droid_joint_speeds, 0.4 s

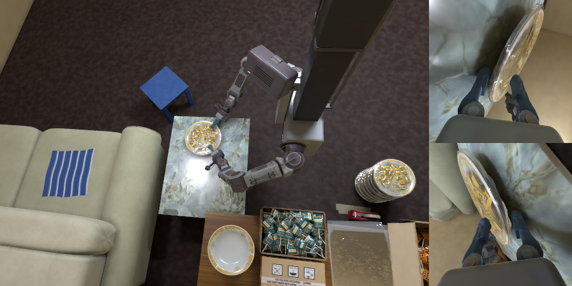R joints 86 30 37 88 -23 8 3, 476 -79 443, 53 66 -53, -33 -41 -85, 36. L joints 88 28 32 87 -27 8 6, 477 83 442, 53 -66 -53, 33 -41 85, 36. Torso joints 108. Base. Camera 211 595 1987, 15 -34 -93, -99 -12 -12

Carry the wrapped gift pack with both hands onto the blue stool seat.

[0.00, -0.01, 0.01, -0.03, 0.00, -0.02, 0.01, 1.00, 0.00, -0.01, 0.00, -0.01, -0.01, 0.01, -0.02, 1.00, 0.000, 0.000, 0.000, 0.000]
